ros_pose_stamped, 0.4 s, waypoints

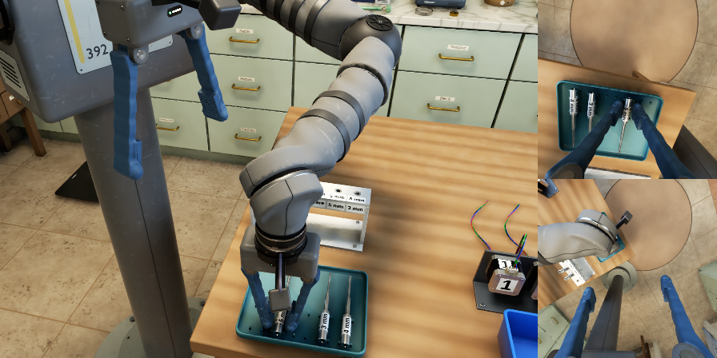R 400 -115 326, 0 0 -100, 19 -98 0, 124. L 494 -42 18, 0 0 -100, -83 -55 0, 18. Camera 777 -346 590, -56 56 -60, 71 70 -1
right_pose: {position: {x: 0.3996, y: -0.1149, z: 0.3264}, orientation: {x: -0.995, y: -0.096, z: 0.000, w: 0.001}}
right_gripper: {position: 0.1240}
left_pose: {position: {x: 0.4944, y: -0.0418, z: 0.0182}, orientation: {x: -0.882, y: 0.472, z: 0.001, w: 0.002}}
left_gripper: {position: 0.0184}

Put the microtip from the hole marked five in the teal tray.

right_pose: {position: {x: 0.3995, y: -0.1149, z: 0.3264}, orientation: {x: -0.995, y: -0.097, z: 0.000, w: 0.001}}
left_pose: {position: {x: 0.4944, y: -0.0418, z: 0.0482}, orientation: {x: -0.880, y: 0.475, z: 0.001, w: 0.002}}
